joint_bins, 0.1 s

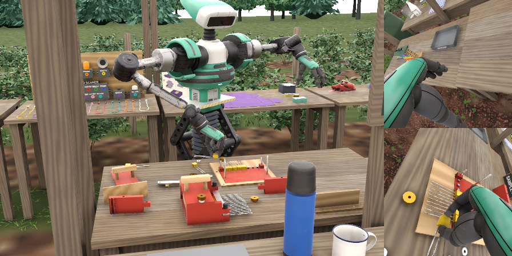R joints 68 98 -108 132 57 -22 7, 295 -279 905, -1 -1 -100, 78 62 -1, 8, tips 15 31 124, 15 62 125, 7 45 63, -10 43 56, -22 42 51. L joints 98 74 -86 129 68 -76 57, 439 231 1153, 0 0 -100, -100 0 0, 96, tips 15 12 123, 21 -106 124, 4 -106 125, -13 -107 122, -28 -104 102. Torso joints 365. Base. Camera 1408 -1510 1505, -69 67 -28, 71 71 -3

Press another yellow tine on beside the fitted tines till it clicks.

133 120 124 131 95 112 179 0 127 125 129 127 130 129 128 128 128 128 128 128 128 128 128 128 128 128 128 128 128 128 255 128 128 128 128 128 128 128 128 128 128 128 128 128 128 128 128 128 128 128
